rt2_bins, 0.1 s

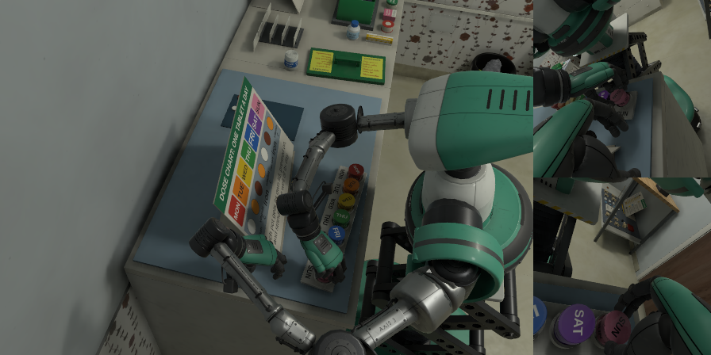R 311 163 64, 0 0 -100, -88 48 0, 37, tips 16 20 124, 24 72 125, 6 72 125, -10 43 56, -21 42 51. L 452 250 122, -1 0 -100, 86 51 -1, 50, tips 15 -14 124, 24 -79 125, 6 -79 125, -10 -40 66, -22 -39 59. Base. Camera 335 755 1172, 13 -59 -79, -97 -25 2

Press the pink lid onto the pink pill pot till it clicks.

0 128 128 126 128 128 128 200 128 131 126 128 126 127 128 126 127 128 128 128 128 128 128 128 128 128 128 128 128 122 128 128 128 128 128 128 128 128 128 128 128 128 128 128 128 128 128 128
